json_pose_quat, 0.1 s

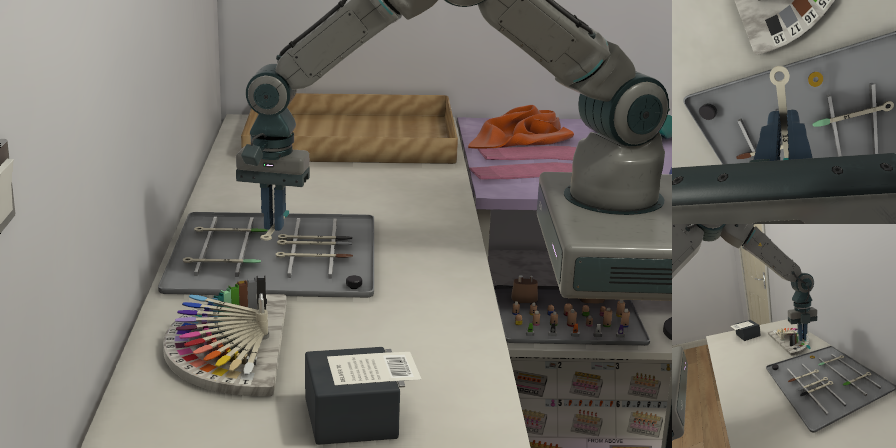R 626 90 121, 0 -1 -100, 98 -18 0, 7. Base. Camera 434 1792 806, 5 -93 -37, -100 -5 0
{"arm": {"position": [0.626, 0.090, 0.121], "rotation": [0.005, 0.768, 0.641, -0.003], "gripper": 0.007}, "base": [0.000, 0.000, 0.000]}

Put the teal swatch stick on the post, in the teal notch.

{"arm": {"position": [0.637, 0.148, 0.120], "rotation": [0.001, 0.638, 0.770, -0.001], "gripper": 0.000}}
